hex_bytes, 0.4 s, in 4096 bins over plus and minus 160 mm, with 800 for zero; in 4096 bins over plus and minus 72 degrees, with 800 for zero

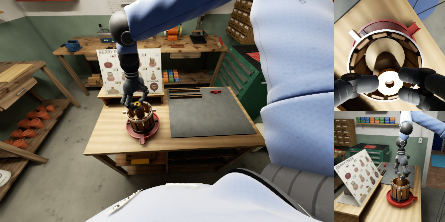R -166 457 429, -6 100 -5, -64 -8 -77, 26, tips 0 -26 158, 15 21 160, -15 24 161. Base. Head -10 50. Camera 1545, 0 77 64, 100 0 0

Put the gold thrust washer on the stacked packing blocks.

7FE7F18857F7801800ECA800800800800800800800800800800800800800800
